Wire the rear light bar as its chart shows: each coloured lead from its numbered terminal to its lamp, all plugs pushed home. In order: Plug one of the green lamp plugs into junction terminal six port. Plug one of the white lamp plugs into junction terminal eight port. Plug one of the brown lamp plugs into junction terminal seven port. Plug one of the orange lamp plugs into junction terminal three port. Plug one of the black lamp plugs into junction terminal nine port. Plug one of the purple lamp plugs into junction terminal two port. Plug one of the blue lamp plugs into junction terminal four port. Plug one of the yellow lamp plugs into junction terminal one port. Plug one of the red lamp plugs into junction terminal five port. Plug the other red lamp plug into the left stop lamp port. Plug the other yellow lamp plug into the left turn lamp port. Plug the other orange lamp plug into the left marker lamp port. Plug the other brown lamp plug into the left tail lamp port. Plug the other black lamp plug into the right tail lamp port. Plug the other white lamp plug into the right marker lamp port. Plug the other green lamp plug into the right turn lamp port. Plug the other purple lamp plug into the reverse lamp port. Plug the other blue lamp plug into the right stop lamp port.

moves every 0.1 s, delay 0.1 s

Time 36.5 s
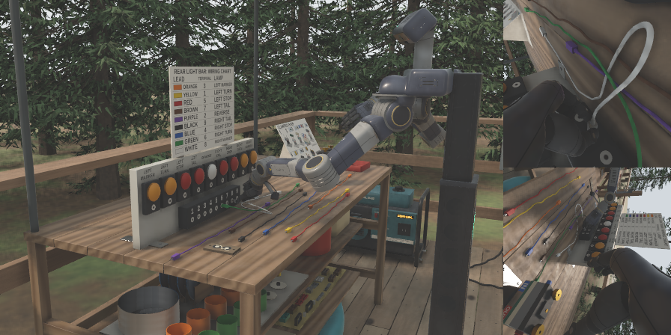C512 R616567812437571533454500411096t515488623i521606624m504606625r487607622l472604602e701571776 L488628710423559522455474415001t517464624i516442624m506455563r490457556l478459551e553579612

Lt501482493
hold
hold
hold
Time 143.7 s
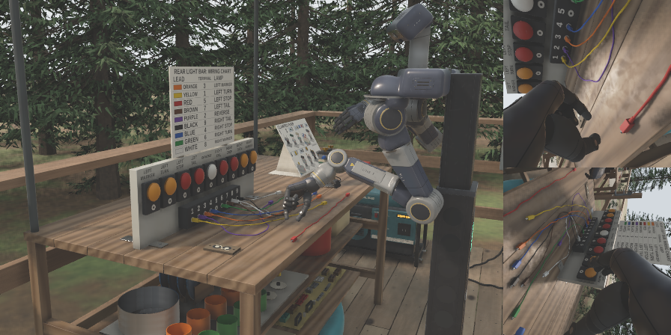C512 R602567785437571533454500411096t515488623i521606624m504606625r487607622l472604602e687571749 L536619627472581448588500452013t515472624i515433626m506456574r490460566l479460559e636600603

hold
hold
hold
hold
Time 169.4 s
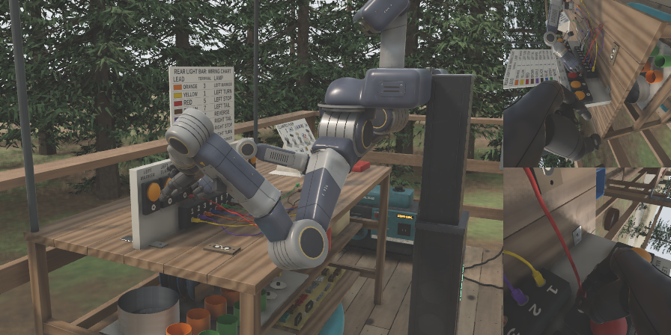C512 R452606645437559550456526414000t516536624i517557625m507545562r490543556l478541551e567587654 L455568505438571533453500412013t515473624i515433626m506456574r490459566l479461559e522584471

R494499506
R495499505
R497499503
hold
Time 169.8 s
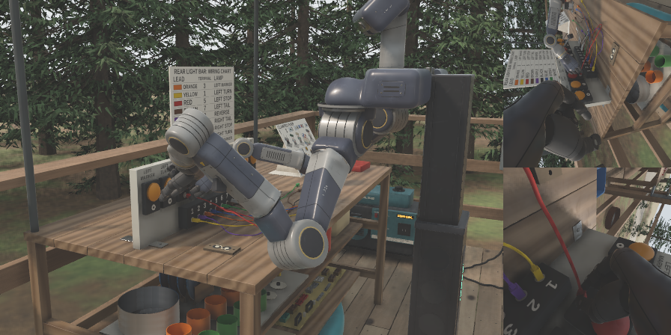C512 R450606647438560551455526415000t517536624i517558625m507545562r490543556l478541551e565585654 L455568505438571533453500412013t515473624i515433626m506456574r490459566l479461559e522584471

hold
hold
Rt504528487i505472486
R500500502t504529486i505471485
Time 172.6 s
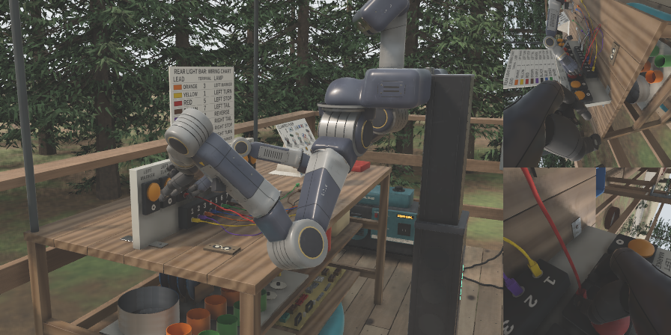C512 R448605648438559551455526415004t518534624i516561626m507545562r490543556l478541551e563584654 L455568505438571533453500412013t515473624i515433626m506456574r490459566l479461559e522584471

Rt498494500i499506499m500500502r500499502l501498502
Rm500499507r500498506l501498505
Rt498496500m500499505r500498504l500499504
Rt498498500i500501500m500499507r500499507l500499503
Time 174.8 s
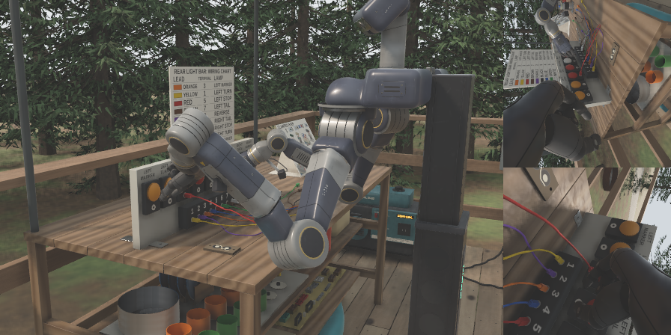C512 R487598657460562567422515440012t515528624i515567625m506543574r490540566l479539559e588601645 L455567505438571533453500412013t515473624i515433626m506456574r490459566l479461559e522584471

R550503537496521502500
R550503537496521502500
R551502537496521502500
R551502537496521502500
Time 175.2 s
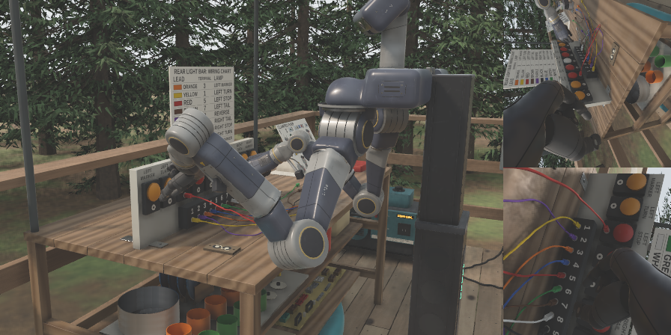C512 R509599673479566573406508466012t515528624i515567625m506543574r490540566l479539559e599607631 L455568505438571533453500412013t515473624i515433626m506456574r490459566l479461559e522584471

R550503538496521502500
R550503538496521502500
R550502538496521502500
R550501538496521502500
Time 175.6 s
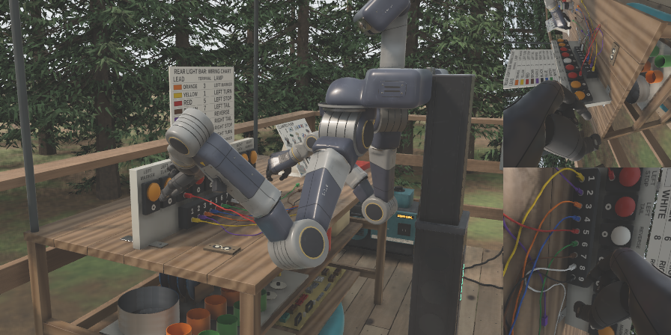C512 R531600689499570572400503496012t515528624i515567625m506543574r490540566l479539559e604610621 L455568505438571533453500412013t515473624i515433626m506456574r490459566l479461559e522584471

R550502538496521502500
R551502537496520502500
R550504538496520502500e504499506
R548506540496521502500
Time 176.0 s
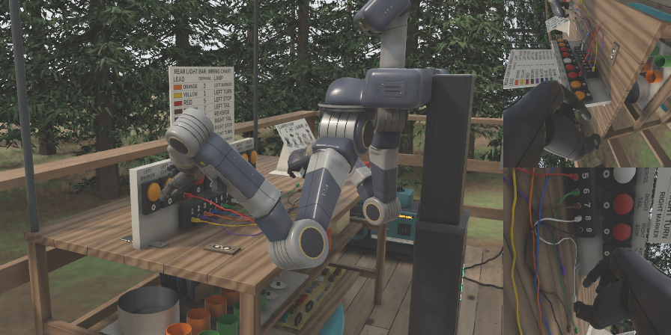C512 R554601705518575564404501527012t515528624i515567625m506543574r490540566l479539559e605610620 L455568505438571533453500412013t515473624i515433626m506456574r490459566l479461559e522584471

R544512541496521502500
R539520543496520502500
R532527543497520502500
R524531540497519502500
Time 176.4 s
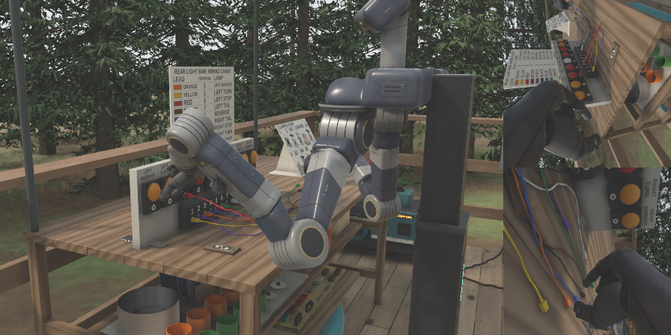C512 R569609721532579553414500552012t515528624i515567625m506543574r490540566l479539559e605609626 L455567505438571533453500412013t515473624i515433626m506456574r490459566l479461559e522584471

R517529533497515502500
R512522526498511502500
R507514516500507501500
R503506506
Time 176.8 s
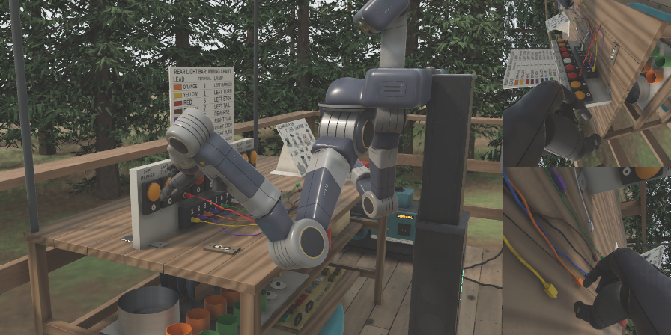C512 R575620733539581544425500567012t515528624i515567625m506543574r490540566l479539559e605607631 L455567506438571533453500412013t515473624i515433626m506456574r490459566l479461559e522584471

hold
R501499499500500500500
hold
R500500500
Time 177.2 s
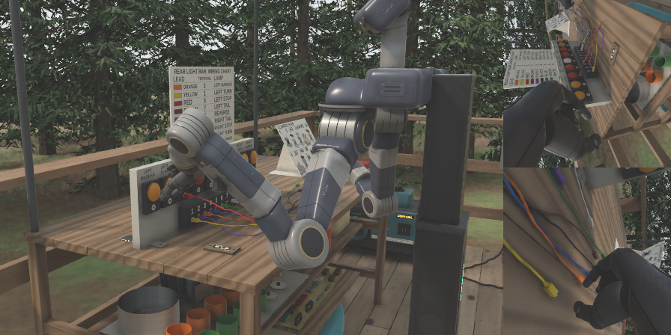C512 R575620733539581544425500567012t515528624i515567625m506543574r490540566l479539559e605607631 L455567505438571533453500412013t515473624i515433626m506456574r490459566l479461559e522584471

R500505499503500498500
R499514498507501493500
R498521497511501490500
R498522498513501489500
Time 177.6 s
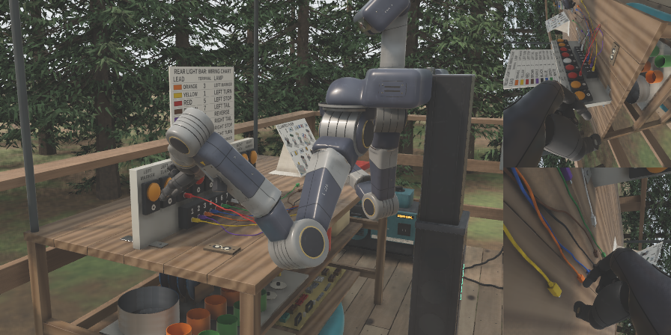C512 R574626733548571552426500568012t515528624i515567625m506543574r490540566l479539559e605609625 L455567505438571533453500412013t515473624i515433626m506456574r490459566l479461559e522584471

R498522498510500491500
R499522498506500494500
R500520498504500497500t500503500i500497500
R500515500
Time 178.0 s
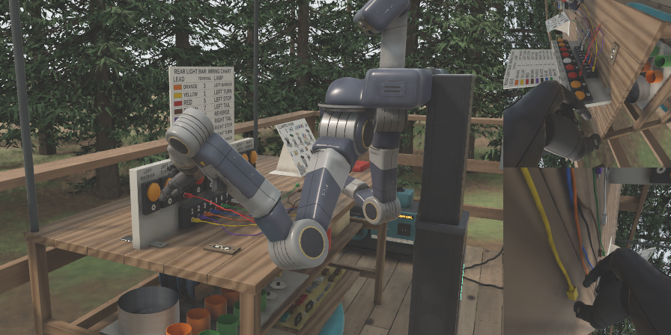C512 R574634732554562558427500568012t515528624i515566625m506543574r490540566l479539559e604610619 L455567505438571533453500412013t515473624i515433626m506456574r490459566l479461559e522584471

R501510500t500501500i500499500
Rt500503499i500497499m500500499
Rt500501500i500498500m500501500
Rt500503499i500497499
Rt501507498i501493498m500500497r500500497l500500498
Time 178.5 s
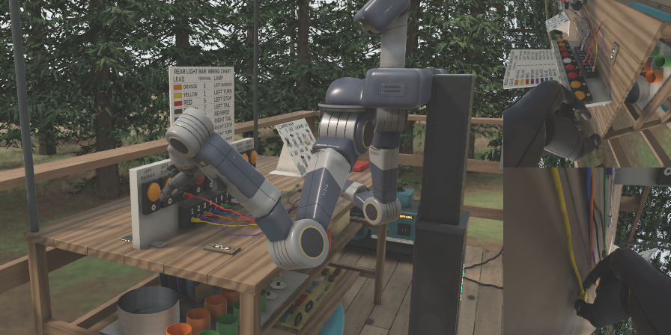C512 R574636732553561558426500568007t515531624i516563625m506544574r490540566l479539559e604610619 L455567505438571533453500412013t515473624i515433626m506456574r490459566l479461559e522584471

Rt501511497i501489497
Rt501504499i501496499r500500497l501500497
Rt500501500i500499500m500500497r500500497
Rm500500497r500500497l501500498
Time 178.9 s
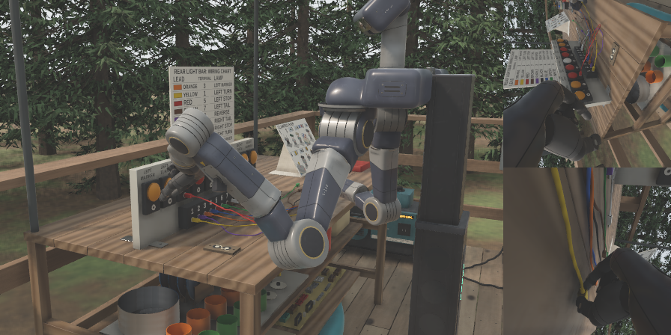C512 R574636732553561558426500568002t515534623i516559624m506544571r490540563l479539557e604610619 L455567505438571533453500412013t515473624i515433626m506456574r490459566l479461559e522584471

Rm500500497r500500497l500500498
Rt500502500i500498500m500500497l500500498
Rm500500497r500501498l500501498
Rt500503500
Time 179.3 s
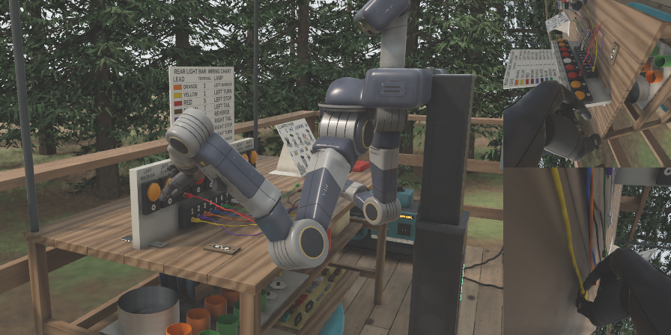C512 R574636732553561558426500568003t515534623i516559624m506544567r490540560l479540554e604610619 L455568505438571533453500412013t515473624i515433626m506456574r490459566l479461559e522584471

R501501501t500504499i500497499
Rr499501499l500501499
hold
hold
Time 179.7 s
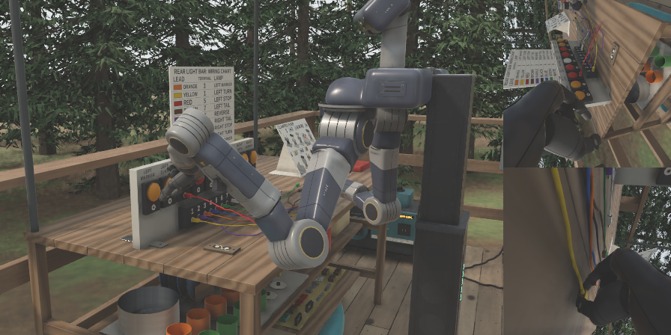C512 R573636732553561558426500568002t515534623i516559624m506544566r490541558l479541553e604610619 L455568505438571533453500412013t515473624i515433626m506456574r490459566l479461559e522584471

R501490501t501508498i501493498r500501499
R501478500499499500500t502513496i502488496m500501499
R497464496499494497500t501510497i501491497m500501498r500501498l500500499
R491458488498489493500
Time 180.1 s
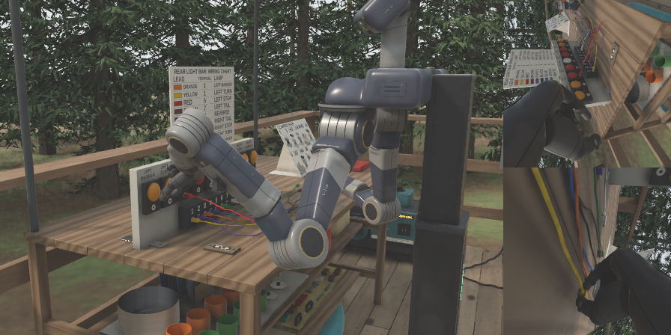C512 R573628732552561559424502565001t515535623i516559624m506545565r490542557l478541552e604610620 L455567506438571533453500412013t515473624i515433626m506456574r490459566l479461559e522584471

R479464474497486491500t501511497i502489497m500500498
R468475462498483490500t501514495i502487495m500500499r500501499l500500499
R462484456499481491500t502516494i503484494
R461489454500479492500t502519492i503481492
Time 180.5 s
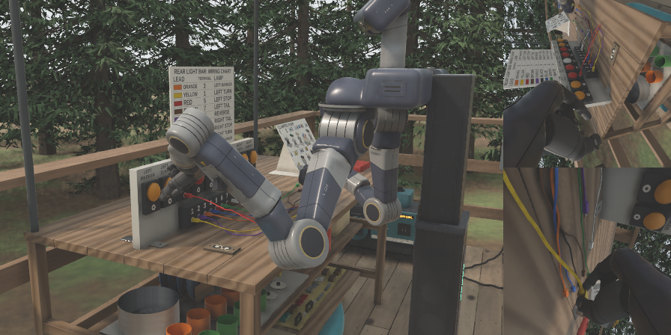C512 R560615717544556570411515544001t515536623i516558624m507545563r490543556l478541551e604610616 L455567505438571533453500412013t515473624i515433626m506456574r490459566l479461559e522584471

R462490454500477494500t503521491i504479491
R464490456500476496500t503524490i504477489
R467491459500475497500
R469492462500475499500i504477489
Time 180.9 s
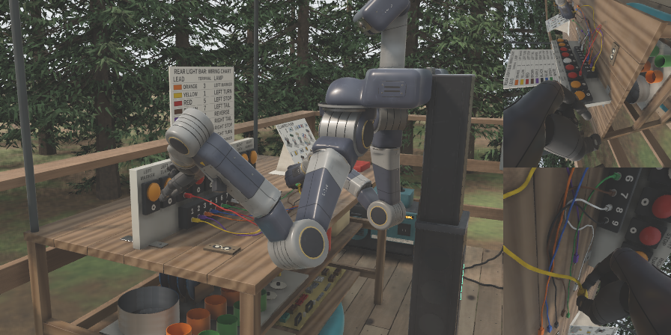C512 R542611698520553583403522510000t514537623i519558625m507545563r490543556l478541551e605610608 L455568505438571533453500412013t515473624i515433626m506456574r490459566l479461559e522584471

R471492465499475500500t504523490
R473491467498474500500
R474492469498474501500
R474493470498475502500t507523490
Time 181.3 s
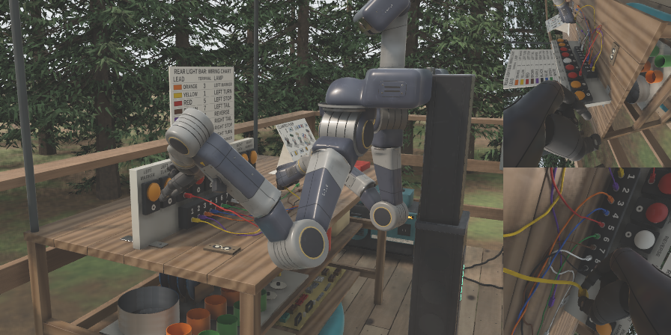C512 R528607683488554583407522472000t513537623i517558624m507545563r490543556l478541551e606610605 L455568505438571533453500412013t515473624i515433626m506456574r490459566l479461559e522584471

R472494470497476501500
R470494468497478500500
R465495464498483500500
R459496460499488499500t507520492i503480492e495499533
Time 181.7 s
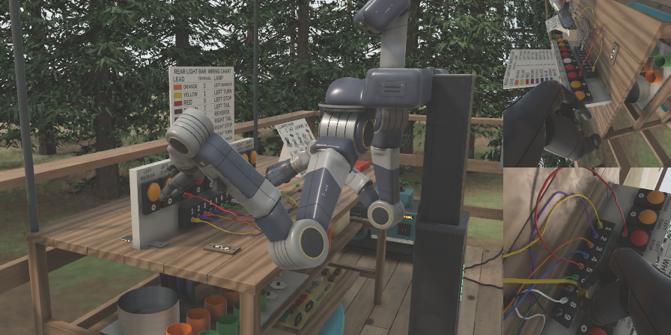C512 R513605668462556573420520443000t514537623i517558624m507545563r490543556l478541551e605610613 L455567505438571533453500412013t515473624i515433626m506456574r490459566l479461559e522584471

R457497459500490499500t506512496i501488496m500500499l500501499e490497541
R458498460500490499500t505510497i499490497e482495542
R457498459500490499500t504513495i498486494e474491540
R457497459500490499500t503516494i502484493l501500500e467487536
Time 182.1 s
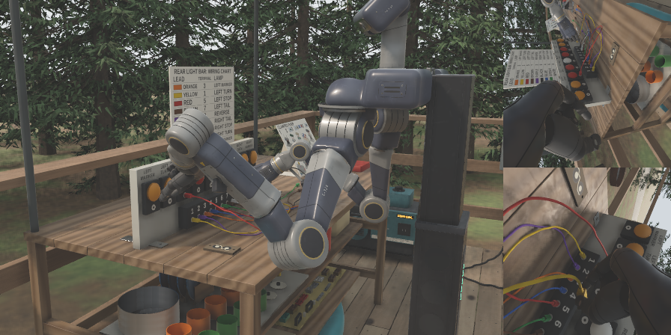C512 R493604650453557567430523432001t517536623i516559625m507545562r490543556l478542550e597608631 L455568505438571533453500412013t515473624i515433626m506456574r490459566l479461559e522584471

R457497459500490499500t502519493i503481492
R456497459500490499500t502521491i504479491
R455498461500490499500t502524490i504477490
R454498464499490499500
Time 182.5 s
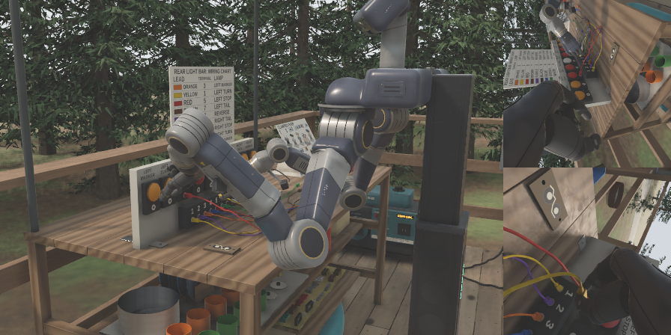C512 R470603630445558559443526422000t518536623i517558625m507545562r490543556l478542550e579600642 L455568505438571533453500412013t515473624i515433626m506456574r490459566l479461559e522584471

R450501473499490499500t502524490i505476489
R449503484500490500500i503475488
R456504497499492500500
R466504506499494500500
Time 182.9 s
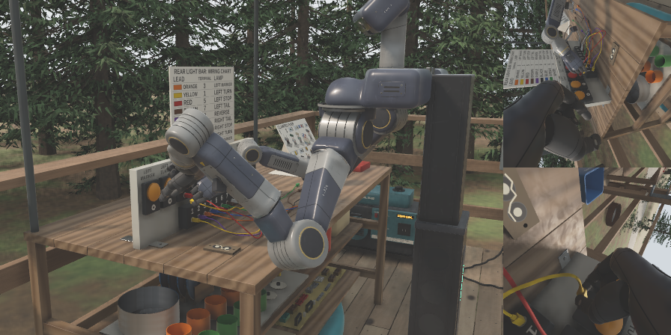C512 R449605624439560552454527415000t517537623i516558625m507545562r490543556l478542550e561589645 L455568505438571533453500412013t515473624i515433626m506456574r490459566l479461559e522584471

R476502509
R484500508
R492499506t501521491i504478490
Rt500513496i502486495
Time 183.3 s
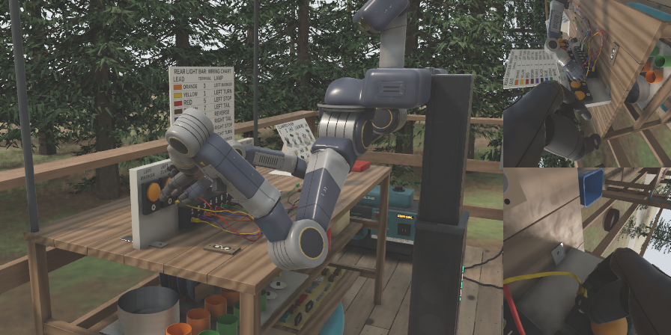C512 R443606626438560551455526414000t517537623i517558625m507545562r490543556l478542550e556584645 L455568505438571533453500412013t515473624i515433626m506456574r490459566l479461559e522584471

Rt500509497i502490496
Ri500489496
hold
R499500503t501511497
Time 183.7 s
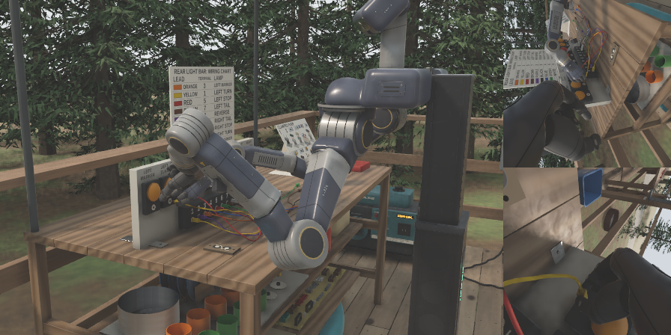C512 R443606626438560551455526414001t516536624i516559625m507545562r490543556l478542550e556585645 L455568505438571533453500412013t515473624i515433626m506456574r490459566l479461559e522584471

R497501505500499501500
R495500505
R494499504
R497499502
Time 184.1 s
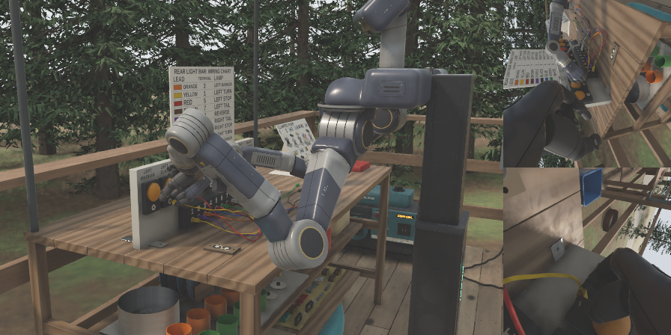C512 R440606628437559550456526414001t516536624i516559625m507545562r490543556l478542550e554583645 L455568505438571533453500412013t515473624i515433626m506456574r490459566l479461559e522584471

hold
hold
R501499501
R500499502t500512496i502488496
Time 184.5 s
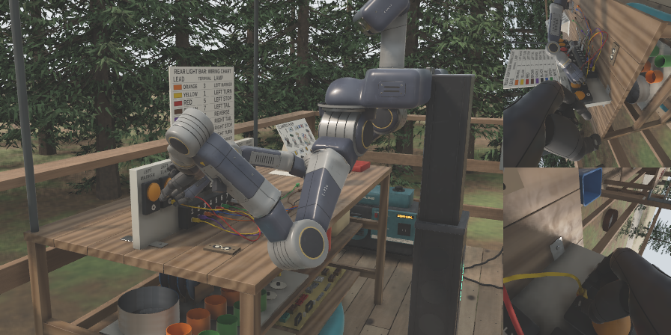C512 R440606628437559550456526414001t517536624i516559625m507545562r490543556l478542550e554583645 L455568505438571533453500412013t515473624i515433626m506456574r490459566l479461559e522584471

R499499502
R498498503t499514495i502487495m500500501
R498498504t500517494i503484494
R497498505t500519492i503481492
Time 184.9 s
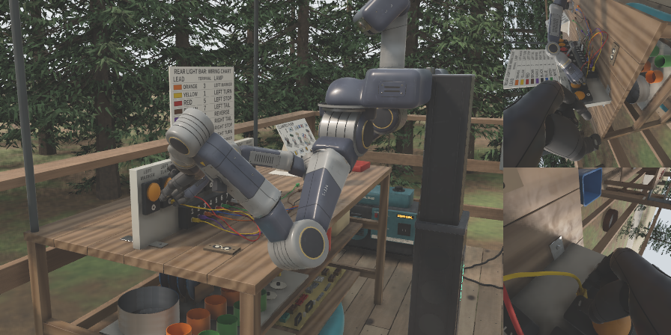C512 R439606629437559550456526414001t517536624i516558625m507545563r490543556l478542550e554583645 L455567505438571533453500412013t515473624i515433626m506456574r490459566l479461559e522584471

Rt501522491i504478491
Rt501524489i505475488
Rt501527488i505473487
hold
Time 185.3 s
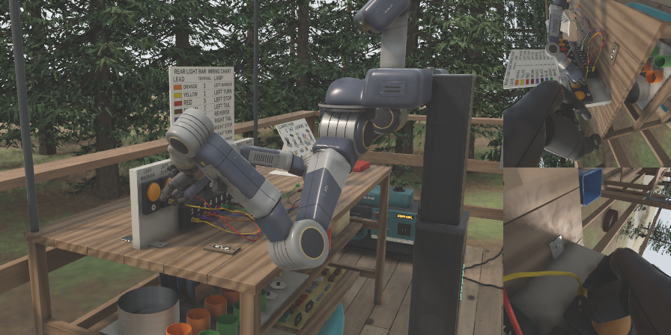C512 R439606629437559550456526414000t517537623i516559625m507545563r490543556l478542550e553582645 L455567505438571533453500412013t515473624i515433626m506456574r490459566l479461559e522584471

Rt501526488i505472486
R499499504
R498498505
R497498505
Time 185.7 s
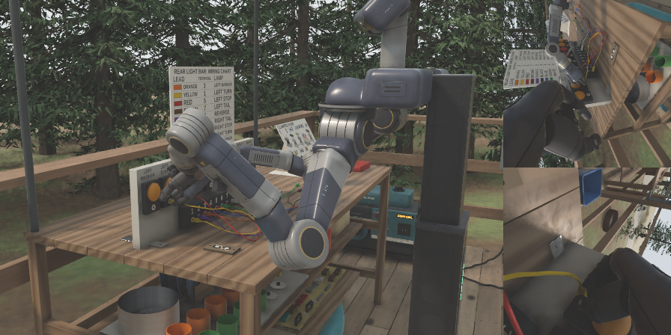C512 R439606629437560550456526414000t517537623i517559625m507545563r490543556l478542550e553582645 L455567505438571533453500412013t515473624i515433626m506456574r490459566l479461559e522584471

R496498506
R496498507
R495498508
R494499508
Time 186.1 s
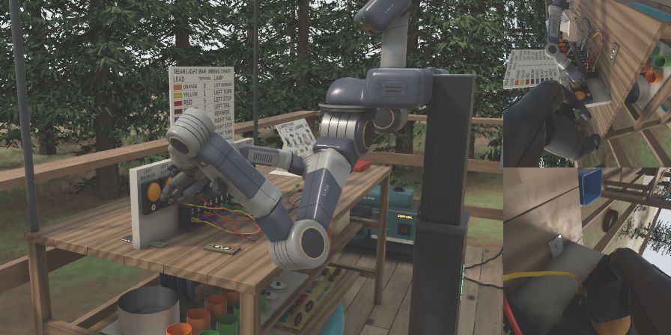C512 R439606629437560549457526414000t517537623i517559625m507545563r490543556l478542550e553581645 L455567505438571533453500412013t515473624i515433626m506456574r490459566l479461559e522584471

R494499509
R495499508
hold
hold
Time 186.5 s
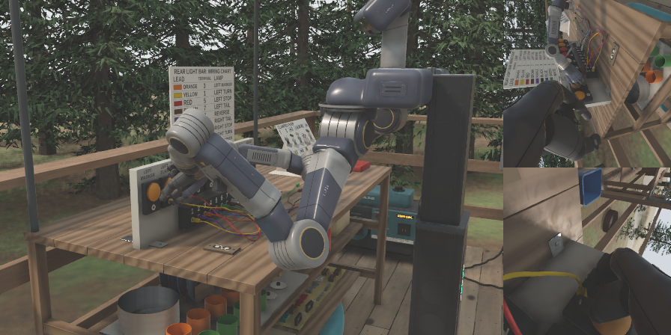C512 R438605630437560549457526414000t517537623i517559625m507545563r490543556l478542550e552581645 L455567505438571533453500412013t515473624i515433626m506456574r490459566l479461559e522584471

R499499503t500520492i503479491
R502500501t500507498i501492498
R502500500t500499500i500501500
Rt500498500i499502500
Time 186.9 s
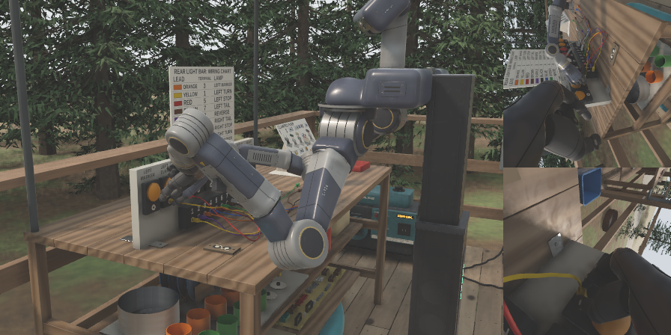C512 R438605630437559550456526414002t517535624i517560625m507545563r490543556l478542550e553582645 L455568505438571533453500412013t515473624i515433626m506456574r490459566l479461559e522584471

R502500501t500497500i499503500
Rt500496500i499504500
Rt499494500i499506500m500498503r500498503l500498503
R502499500i499504500m500499507l500499503
